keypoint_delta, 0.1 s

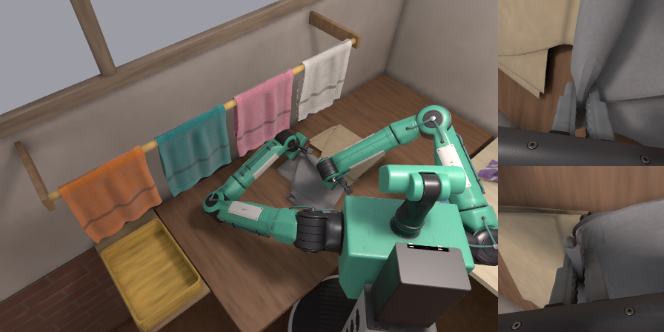R 329 1174 916, 39 82 42, -62 57 -54, 8. L 198 1175 1069, 47 81 34, -60 58 -54, 10. Base. Camera 1258, -3 76 65, 100 4 0

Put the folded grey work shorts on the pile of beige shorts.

R507501519499503495504498500 L509501521505497501500502495 B500500500
